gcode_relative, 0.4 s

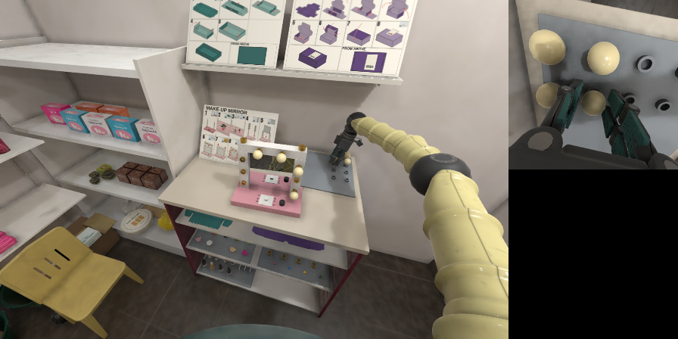R 1032 -388 42, 6 16 -98, -93 36 0, 43. Base. Camera 136 4 677, 78 4 -63, 5 -100 0

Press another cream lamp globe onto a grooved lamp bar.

G91 G1 X0.2 Y-0.3 Z0.5 A0.0 B0.0 C0.0 S0.4
